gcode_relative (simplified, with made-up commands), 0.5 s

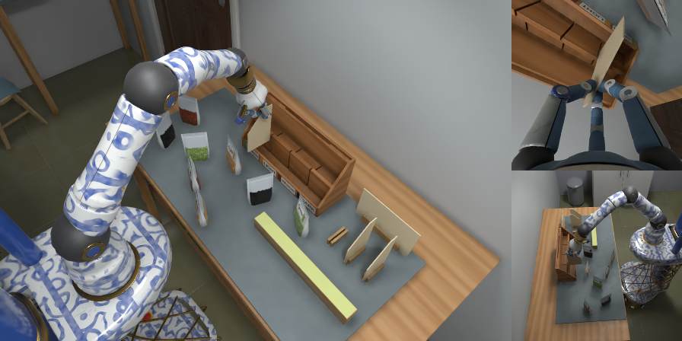R 667 106 234, 38 -3 -92, 7 100 0, 0, tips 0 -9 146, 5 4 146, -6 4 146. Base. Camera 65 -529 1078, 41 45 -79, 74 -67 0

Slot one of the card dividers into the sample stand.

G91 G1 X4.1 Y-2.0 Z-10.7 A0.0 B0.0 C0.0 S26.9
